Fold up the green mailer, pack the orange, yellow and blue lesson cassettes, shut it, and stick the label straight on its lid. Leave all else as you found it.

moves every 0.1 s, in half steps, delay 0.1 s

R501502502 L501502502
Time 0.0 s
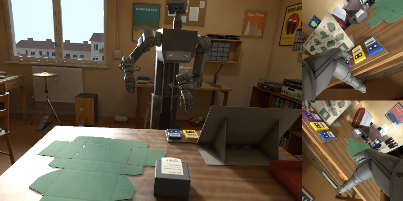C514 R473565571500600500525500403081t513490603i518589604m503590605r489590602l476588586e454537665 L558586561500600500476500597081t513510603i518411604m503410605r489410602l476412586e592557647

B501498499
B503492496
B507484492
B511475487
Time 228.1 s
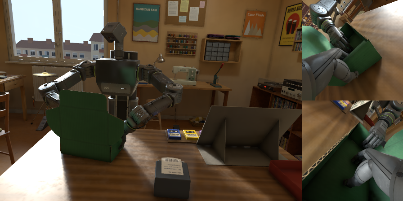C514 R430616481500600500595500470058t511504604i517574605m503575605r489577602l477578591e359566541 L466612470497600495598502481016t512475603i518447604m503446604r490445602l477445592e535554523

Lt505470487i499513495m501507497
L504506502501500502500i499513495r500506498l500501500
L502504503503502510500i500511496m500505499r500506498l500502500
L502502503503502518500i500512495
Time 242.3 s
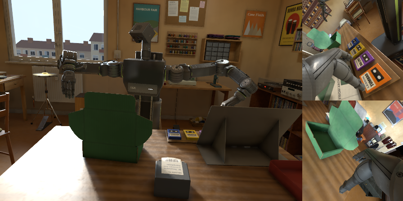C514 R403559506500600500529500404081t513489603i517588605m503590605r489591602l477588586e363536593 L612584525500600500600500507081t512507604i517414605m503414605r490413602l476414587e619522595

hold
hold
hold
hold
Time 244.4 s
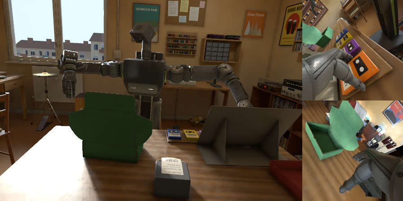C514 R404558506499600500529500404081t513489603i517588605m503590605r489591602l477588586e363536593 L613614527500600500600500504079t513507604i517414605m503415605r490414602l476415587e620529586

Lt500495500i500504500m500505500r500505500
Lt500495500i500504500m500505500r500505500
Lt500495500i500504500m500505500r500505500l500502501
Lt500495500i500504500m500505500r500505500
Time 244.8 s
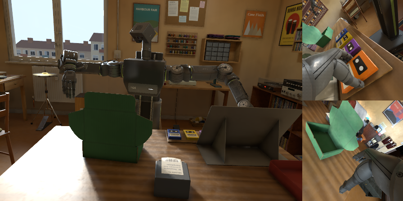C514 R404558506499600500529500404081t513489603i517588605m503590605r489591602l477588586e363536593 L613614527500600500600500504069t513501604i517419606m503420605r490420602l476418589e620529586

Lt499500500i500504500m500500501r500505500l500502501
Lt500496500i500501500m500501500r500501500l500505502
Lt500487501i500503501m500502500r500501500
Lt501479501i500506501m500505500r500502500
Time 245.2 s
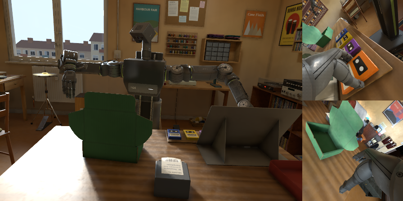C514 R404558506499600500529500404081t513489603i517588605m503590605r489591602l477588586e363536593 L613614527500600500600500504067t513501604i517421605m503421605r490422602l476423591e620529586

Lt500478500i500509501m500506500
Lt500480500
Li500510501
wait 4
L497498502
L495498503t499481499
hold
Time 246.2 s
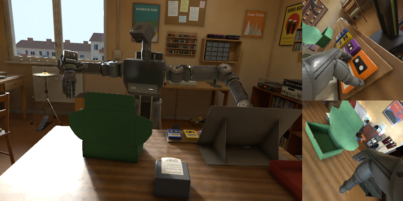C514 R404558506499600500529500404081t513489603i517588605m503590605r489591602l477588586e363536593 L613613527500600500600500504065t514499605i517421606m503421605r490421602l476424591e620529586

hold
hold
hold
L500476503
L496450501
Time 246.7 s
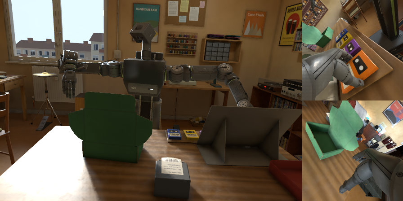C514 R404558506499600500529500404081t513489603i517588605m503590605r489591602l477588586e363536593 L613613527500600500600500504065t513499605i517421606m503421605r490421602l476424591e620529587

L480420497500496500500
L459408490500490500500
L429416480500482500500
L402434469500474500500
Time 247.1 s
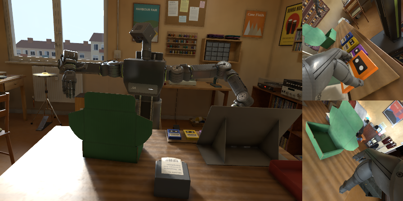C514 R404558506499600500529500404081t513489603i517588605m503590605r489591602l477588586e363536593 L609601526500600500600500508065t513499605i517421606m503421605r490421602l476424591e620525591

L384450462500470500500
L377454458500468503500
L375456459500468503500
L372458459500466503500
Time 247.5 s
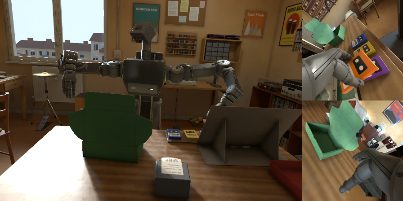C514 R404558506499600500529500404081t513489603i517588605m503590605r489591602l477588586e363536593 L591591519501600500597499524065t513499605i517421606m503421605r489421602l476424591e619523593

L371462460498466501500
L369466458498466501500t498481500r501504501
L369474458498466501500
L368484456497466502500
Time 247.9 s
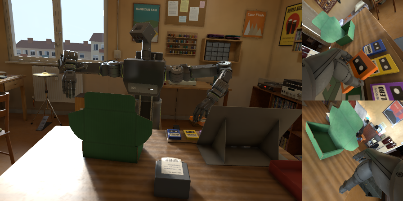C514 R404558506499600500529500404081t513489603i517588605m503590605r489591602l477588586e363536593 L570585512501600501590498543065t513499605i517421606m503421605r490421602l476424591e619524588

L367492455497466502500
L364498454497466502500t500481499r500503500
L364502454500466503500
L364502454498464501500
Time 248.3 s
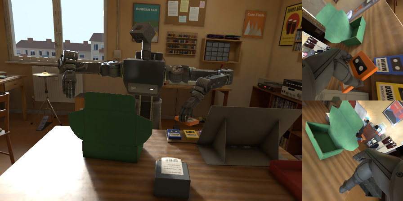C514 R404558506499600500529500404081t513489603i517588605m503590605r489591602l477588586e363536593 L546584504501600501579499561065t512499605i517421606m503421605r490421602l476424591e617538569

L364502454498464501500e432596364
L365502456497464502500
L364504457497466502500e403564370
L364504457498466501500t501481500e393538375
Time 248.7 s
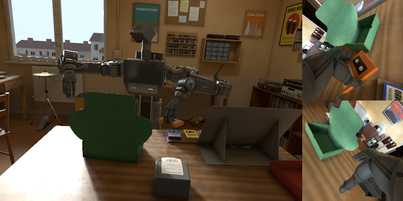C514 R404558506499600500529500404081t513489603i517588605m503590605r489591602l477588586e363536593 L524584496500600501565499576065t512499604i517421606m503421605r490421602l476424591e605553547

L364504457497466500500e387508379
L364504457499466498500e381480386
L364504457497466500500e377462396
L365504456497466500500e373450409
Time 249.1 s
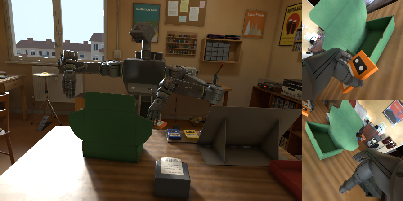C514 R404558506499600500529500404081t513489603i517588605m503590605r489591602l477588586e363536593 L502585488500600501549499587065t512499605i517421606m503421605r490421602l476424591e586552527

L365504456497466500500e367438420
L367504458499466498500e359430433
L367504458499466498500e352428448
L369502458497466500500e348426463
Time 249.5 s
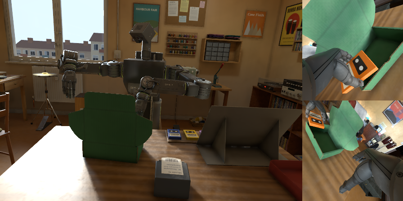C514 R404558506499600500529500404081t513489603i517588605m503590605r489591602l477588586e363536593 L480585480500600502531498595065t513499605i517421606m503421605r490421602l476424591e562541515

Re502498482 L381502460497468500500e356432480
L398502467497474500500e372446493
L432502477497482500500e414468500
Re502510479 Le457486501
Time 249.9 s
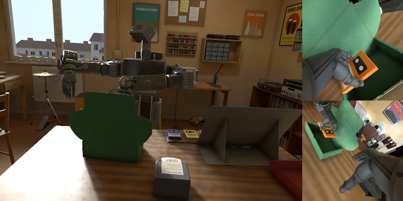C514 R404558506499600500529500404081t513489603i517588605m503590605r489591602l477588586e363536593 L464586475500600501516499599065t513499605i517421606m503421605r490421602l476424591e544533512

L488500497t502481500
hold
L497500502498500501500
hold
